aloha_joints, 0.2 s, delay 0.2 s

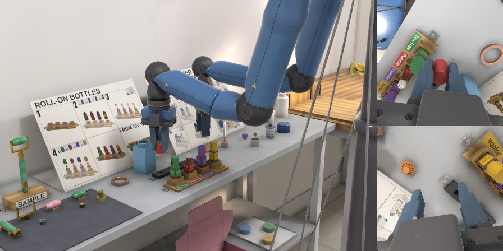R joints -14 7 94 0 -101 155, 467 -117 110, 0 0 -100, -64 77 0, 52. L joints -8 9 97 -1 -106 110, 485 159 140, 1 1 -100, 98 20 1, 23. Torso joints 818. Base. Camera -252 1427 681, 43 -85 -31, -90 -45 -1
[-0.145, 0.155, 1.699, -0.010, -1.849, 1.917, 0.24, -0.251, 0.122, 1.647, -0.003, -1.769, 2.702, 0.55, 0.818, 0.000, 0.000, 0.000]

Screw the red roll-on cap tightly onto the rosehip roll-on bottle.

[-0.357, 0.110, 1.779, 0.002, -1.892, 2.734, 0.00, -0.251, 0.122, 1.647, -0.003, -1.769, 2.703, 0.55, 0.818, 0.000, 0.000, 0.000]
